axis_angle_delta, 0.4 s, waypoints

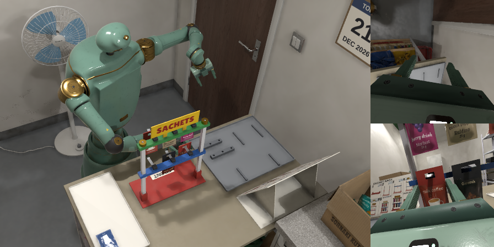R 588 -23 175, 88 -33 33, -35 -94 -1, 66. L 381 415 226, 21 37 -90, 45 78 43, 77. Base. Camera 1314 -998 1543, -43 57 -70, 76 65 7

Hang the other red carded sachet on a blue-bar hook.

right position: 1.1 -0.4 -0.4; rotation: -0.07 0.76 0.65 0.1; gripper: 6.3
left position: 0.0 0.0 0.0
base: 0.0 0.0 0.0
